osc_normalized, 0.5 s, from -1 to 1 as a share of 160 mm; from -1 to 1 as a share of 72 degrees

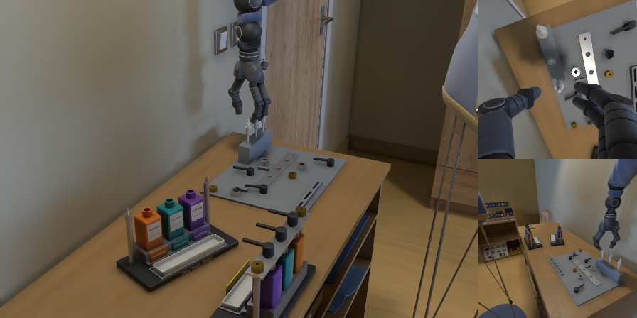R 588 -642 179, 0 -1 -100, -64 76 -1, 60, tips 0 -42 177, 15 40 178, -15 40 178. Base. Camera 705 1091 841, -5 -90 -43, -100 5 1

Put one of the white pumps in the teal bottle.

[-0.002, 0.001, -0.243, 0.000, 0.000, 0.000, 0.56, 0.000, 0.078, -0.006, 0.000, -0.076, -0.006, 0.000, -0.071, 0.000, 0.000, 0.000, 0.000]
